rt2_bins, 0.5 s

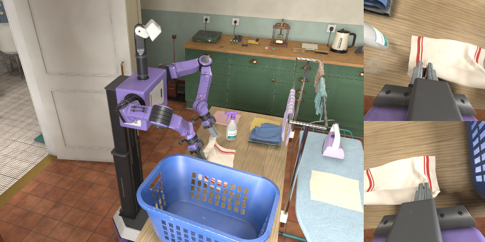R 447 -129 947, 48 -1 -88, -2 -100 0, 2. L 453 133 947, 49 -1 -87, -2 -100 0, 15. Base. Camera 761 -1435 2032, -27 80 -53, 95 31 -1

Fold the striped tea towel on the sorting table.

0 126 128 128 128 128 128 255 126 128 128 129 129 128 225 128 128 128
